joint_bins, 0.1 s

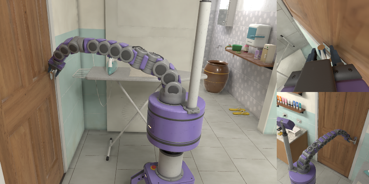R joints 21 24 3 5 -24 18 -90, 759 -433 1004, 37 -52 -77, 83 -17 52, 46. Torso joints 37. Base. Camera 506 1135 1444, -21 -91 -36, -98 21 4

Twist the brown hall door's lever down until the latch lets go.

128 128 128 128 130 129 126 15 128 128 128 128
